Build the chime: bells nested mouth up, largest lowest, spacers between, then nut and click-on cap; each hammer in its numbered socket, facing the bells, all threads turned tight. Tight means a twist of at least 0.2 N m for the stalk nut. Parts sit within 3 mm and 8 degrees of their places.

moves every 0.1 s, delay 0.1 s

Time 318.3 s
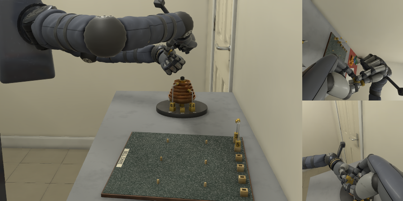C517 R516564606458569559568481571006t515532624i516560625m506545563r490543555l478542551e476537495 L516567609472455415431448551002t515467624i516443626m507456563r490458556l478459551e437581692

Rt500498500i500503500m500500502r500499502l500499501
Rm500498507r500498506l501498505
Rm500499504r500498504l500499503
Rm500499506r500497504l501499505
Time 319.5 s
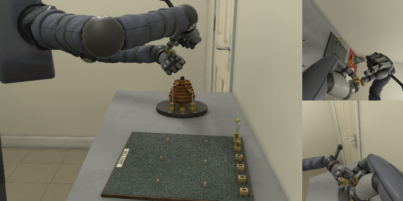C517 R519558601457569559570484570010t515529624i516565626m507544574r490540565l478539559e475537494 L516567609472455415431448551003t515467624i516443626m507455563r489457556l478458551e437581692

R505493498488513517500 L499499500501498498500
R504494499487515519500 L499497501505496494500
R503494499488515519500 L499494503509493488500
R503494498488515519500 L499491503512490483500
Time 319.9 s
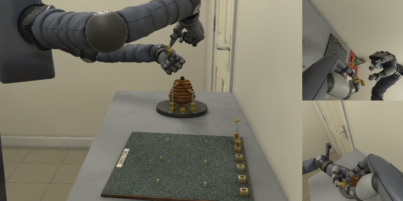C517 R522555599452567556581511557010t515529624i516565626m507544574r490540566l478539559e477534496 L516567608472459413428449547003t515467624i516443626m507455563r489457556l478458551e437581694

R503495498487514519500e510482511 L498491503514488481500
R503495499487514519500 L498490503515488480500
R502496501488515518500 L498490503515488480500
R501498502488515518500 L497490502515488480500e497469525
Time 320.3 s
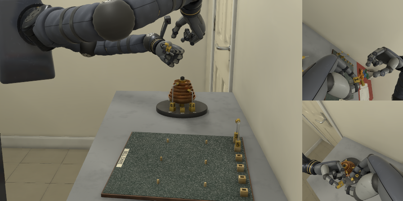C517 R523552598445563555584543534010t515529624i516565626m507544574r490540566l478539559e481528500 L515564609480484403410463525003t515467624i516443626m507455563r489457556l478458551e435576703

R500499502488514518500 L497491501515488481500
R499500503488514518500 L498491501515488481500
R498501503489512516500 L497491498513490483500
R499500503492509512500 L496493498509493487500
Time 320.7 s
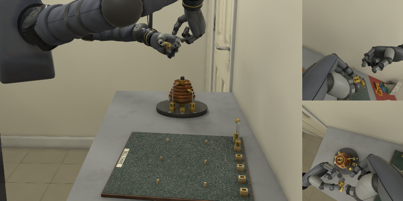C517 R523552599441558556573568507010t515529624i516565626m507544574r490540566l478539559e485521506 L515562610496510401401487502003t515467624i516443626m507455563r489457556l478458551e434559713

R499500501494507509500 L497495501507495490500
R499500501495506508500 L500496503507494491500
R499501502495506508500 L500496503507494491500
R499501503494508510500 L499495502508493489500
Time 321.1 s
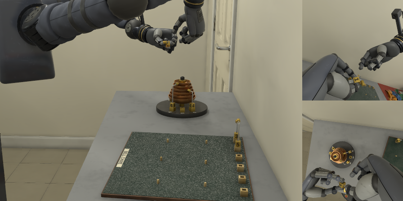C517 R522552600439555557562578491010t515529624i516565626m507544574r490540566l478539559e488518511 L514560610508522403400505493003t515467624i516443626m507455563r489457556l478458551e437524710

R498501503491511514500 L497494501511491485500e500462478
R498500502491511514500 L497494500512490484500e499472483
R498500502493508511500 L498496500510492487500e500485489
R499500502495505507500 L499497500506495492500e500494495
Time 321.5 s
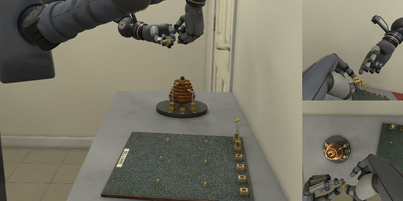C517 R522552601438551560544586474010t515529624i516565626m507544574r490540566l478539559e490514516 L514558611525533409405526483003t515467624i516443626m507455563r489457556l478458551e437509702

hold
hold
hold
R499500500
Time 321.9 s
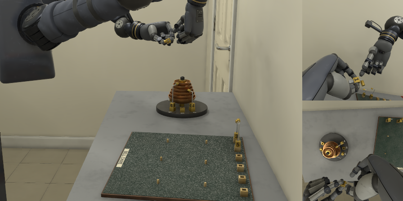C517 R522552602437549560538587468010t515529624i516565626m507544574r490540566l478539559e491513518 L514557611532535412408533480003t515467624i516443626m507455563r489457556l478458551e437507700

R495504504501500500500
R491507508502500499500
R489509510502500499500e498500497
R489509510
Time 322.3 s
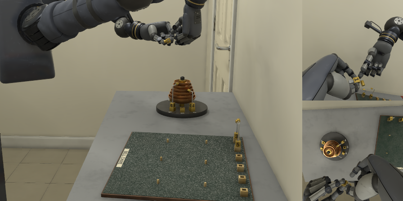C517 R520553603438549561538587469010t515529624i516565626m507544574r490540566l478539559e491514517 L514557611532535412408533480003t515467624i516443626m507455563r489457556l478458551e437507700

R490507509501500500500
R493506507
R496503504
hold
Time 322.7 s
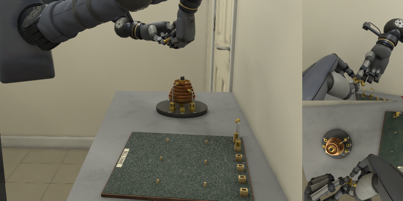C517 R516557607438548562539587471010t515529624i516565626m507544574r490540566l478539559e491514517 L514557611532535412408533480003t515467624i516443626m507455563r489457556l478458551e437507700

hold
hold
Rt500505500i500495500
R500500500
Ri500494500
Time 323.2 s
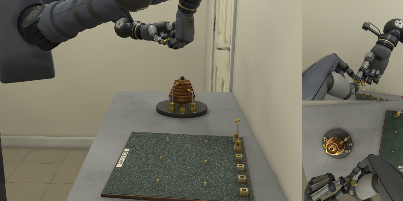C517 R515557607438548562539587471007t515531624i516562626m507544574r490540566l478539559e491514517 L514557611532535412408533480003t515467624i516443626m507455563r489457556l478458551e437507700

Rt500499500i501494500
Ri500496500
Rt501506498i501495498r500500499
Rt501513496i501491496m500500497r500500497l501500498
Rt501516495i502487495
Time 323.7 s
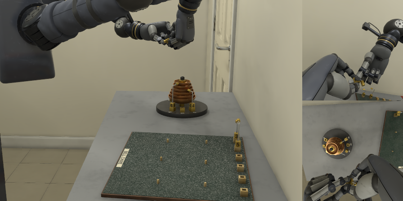C517 R516557607438548562539587471004t515532624i516558626m507544574r490540566l478539559e491514517 L514557611532535412408533480003t515467624i516443626m507455563r489457556l478458551e437507701

Rm500500497r500500497l501500497
Ri502487495m500500497r500500497
Rm500500497r500500497l501500498
Rm500500497r500500497l500500498
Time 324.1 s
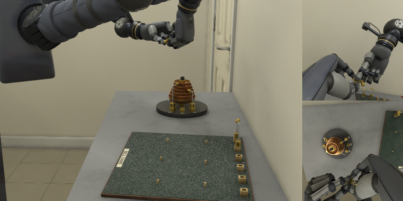C517 R515557607438548562538587471002t515534624i516558625m507544570r490540562l479540556e491514517 L514557611532535412408533480003t515467624i516443626m507455563r489457556l478458551e437507700

hold
Rm500500497r500501497l500500498 Lt501493498i501507497
Lt501500500i500501500
Rt502514496m500500497r500501498l500501498 Lt500502500i500499500
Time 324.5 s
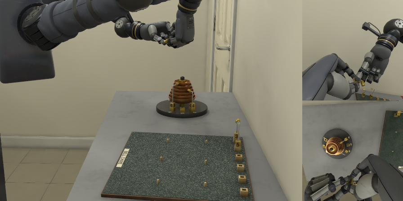C517 R515557607438548562538587471002t515534624i516558625m507544567r490540559l479540554e491514517 L514557611532535412408533480003t515467624i516443626m507455563r489457556l478458551e437507700

Lt500503500i500498500
Lt500503500i500496500
Rt502513496m500501498r499501499l500501499 Lt500504500i499492500m500500502r500501502l500501501
Lt500502500i499494500m500503504r501504504l501502505
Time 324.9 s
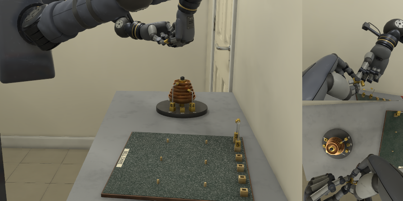C517 R515557607438548562538587471002t515534624i516558625m507544564r490541557l478541552e491514517 L514557611532535412408533480008t515470624i516440626m507455563r489457556l478458551e437507700

Lm500500505r500501505l500501503
Rr500502499 Lm500502505r500501503l501501505
Lm499500507r500499504l500500503
hold
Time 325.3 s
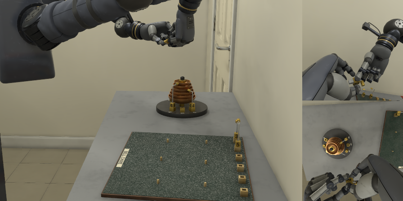C517 R515557607438548562538587471003t515534624i516558625m507545562r490542556l478541551e491514517 L514557611531535412408533480012t515472624i515434626m507457568r490459560l478460555e437507700

Lr500499503l500500502
L498498505m500499502r500500502
L494494515e489505520
L490488529r500501501l501501501e478506534
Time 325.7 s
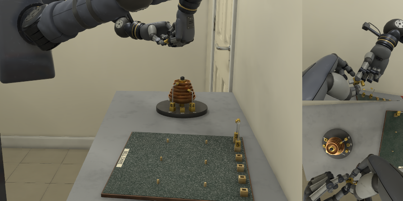C517 R516557607438548562538587471003t515534624i516558625m507545562r490543556l478541551e491514517 L514557611532535412408533480012t515472624i515434626m506457573r490459564l478460558e436507701

L486483542r500501501
R499501504499498498500 L479482550
R499505508496495495500 L472484552
R500510514494490492500 L465489551
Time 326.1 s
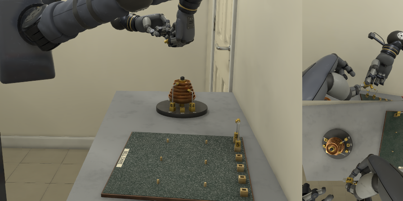C517 R516557608438549561540587471003t515534624i516558625m507545562r490543556l478541551e491514518 L508551627532535412408533480012t515472624i515434626m506456574r490460565l479461559e423509717

R500514520491486490500 L460494550
R500517524490484488500 L457498549
R500517525489483487500e511484538 L455499547
R500515521491485489500e508486534 L461499539
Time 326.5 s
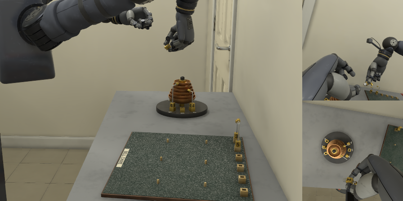C517 R515564615436564542557577470003t515534624i516558625m507545562r490543556l478541551e496509529 L491548648532535412408533480012t515472624i515434626m506456574r490460566l479461559e397516735

R499510513494490492500 L474499526
R500507507496494495500 L485500516
R501506505497495496500 L489500510
R501506506497495496500 L489500512
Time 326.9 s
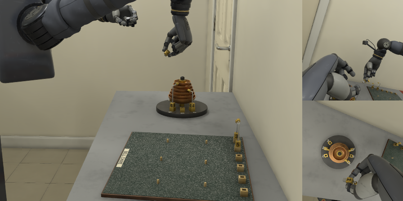C517 R515569621439575525571566474003t515534624i516558625m507545562r490543556l478541551e498505540 L479547661532535412408533480012t515472624i515434626m506456574r490460566l479461559e376532742

R499505508497495496500 L487500515
R499505509497495496500 L485499516
R499508512495492494500 L479498522500500500500
R500513517492487490500 L472498529
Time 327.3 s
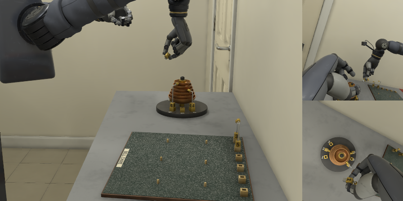C517 R515571624442580517576560476003t515534624i516558625m507545562r490543556l478541551e499504545 L473548667532536412408533480012t515472624i515434626m506456574r490460566l479461559e366546742

R498517522490484488500 L470498530
R497519525489483487500 L475498525
R497519525489483487500 L485499515
R499519524490483487500e495496544
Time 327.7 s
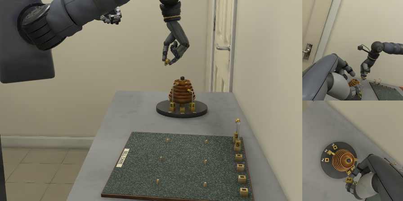C517 R515579631454589494589545487003t515534624i516558625m507545562r490543556l478541551e500503560 L462547679532536412408533480012t515472624i515434626m506456574r490460566l479461559e348548738

R499520523490483487500 L501500500
R498520523490483487500
R497520523489482487500e499514538
R496520523489482487500e502523533
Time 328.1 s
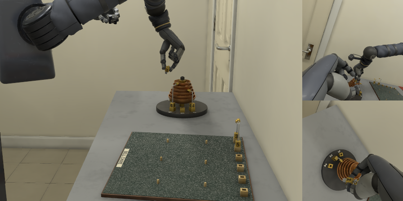C517 R515587640476593471596526506003t515534624i516558625m507545562r490543556l478541551e497502579 L461547680532536412408533480012t515472624i515434626m506456574r490460566l479461559e347548738

R497521523490483487500e502528531
R498521523490483486500e501530530
R498521521490483486500e500531528
R498522519490483487500e499532524
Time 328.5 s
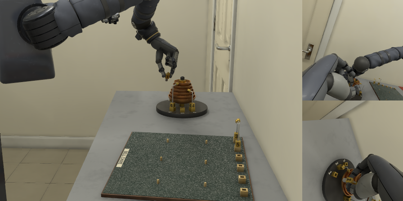C517 R515596650505589454595510528003t515534624i516558625m507545562r490543556l478541551e498513593 L461547680532536412408533480012t515472624i515434626m506456574r490460566l479461559e347548738

R502521507492486490500e504531509
R509519490495491494500e512529489
R512517479e515526479
R510516480500499499500e511519482
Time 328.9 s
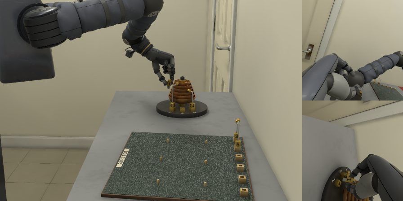C517 R517604653527580447589501546003t515534624i516558625m507545562r490543556l478541551e499526597 L460547681532536412408533480012t515472624i515434626m506456574r490460566l479461559e347548738

R506511488e506510489
hold
R499500500
hold
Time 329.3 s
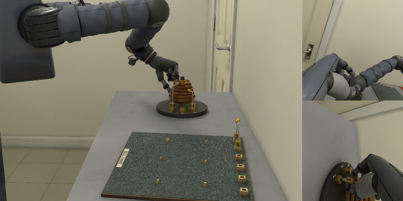C517 R520609647528580447588500547003t515534624i516558625m507545562r490543556l478541551e503532591 L461547680532536412408533480012t515472624i515434626m506456574r490460566l479461559e347548738

hold
hold
hold
R501499500
